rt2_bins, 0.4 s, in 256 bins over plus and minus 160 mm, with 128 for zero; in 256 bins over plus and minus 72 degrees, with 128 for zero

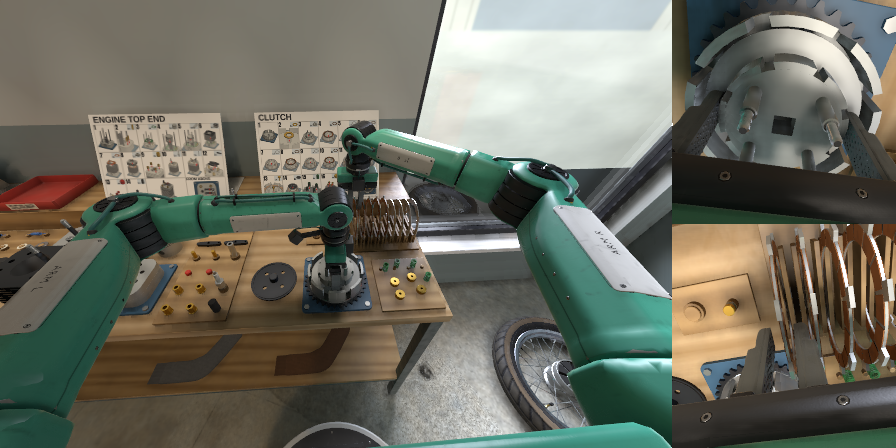R 707 -105 129, 0 0 -100, -2 -100 0, 17. L 521 -29 54, 1 0 -100, 100 -2 1, 98. Base. Camera 141 -6 544, 75 -5 -65, -7 -100 0

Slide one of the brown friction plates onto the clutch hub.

0 128 128 127 128 128 128 254 128 128 118 128 128 128 70 128 128 128
